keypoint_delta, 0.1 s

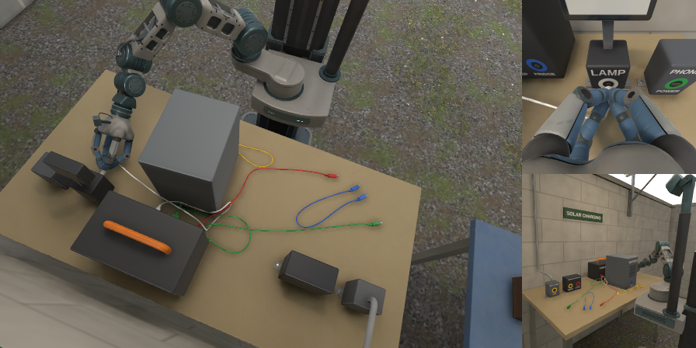R -418 856 414, -31 54 -78, -52 59 61, 4, tips 0 -9 159, 9 0 160, 0 14 156, -14 0 156. Base. Camera 922, 8 90 42, 100 -9 0

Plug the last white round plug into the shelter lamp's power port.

R500500499497503503502497498t500511495i486500493m500495498r505500498 B500500500
